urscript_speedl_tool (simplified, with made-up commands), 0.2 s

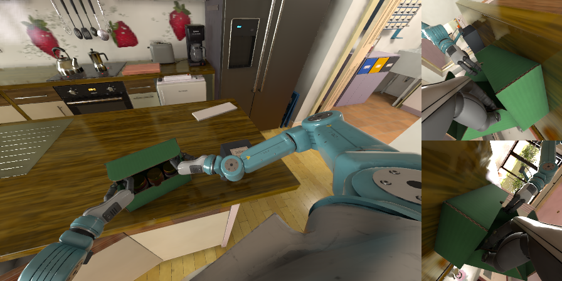R -121 411 363, -53 20 82, -84 -1 -54, 0, tips 16 39 124, 26 51 125, 5 53 123. L -302 414 248, -50 21 84, -86 0 -51, 0, tips 15 -41 123, 17 -53 125, 4 -54 123. Base. Head -32 43. Camera 521, 0 68 74, 100 0 0

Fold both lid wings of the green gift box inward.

right: speedl(in_tool([0.007, 0.000, -0.003, -0.02, -0.02, 0.00]), a=5)
right: rq_move(255)
right: set_thumb([0.000, 0.000, 0.000])
right: set_index([0.002, 0.020, 0.011])
right: set_middle([0.000, 0.000, 0.000])
left: speedl(in_tool([0.008, 0.001, -0.003, 0.01, -0.03, -0.02]), a=5)
left: rq_move(255)
left: set_thumb([0.000, 0.000, 0.000])
left: set_index([0.000, 0.000, 0.000])
left: set_middle([0.000, 0.000, 0.000])
set_base([0.000, 0.000, 0.00])
set_head([0.00, 0.00])
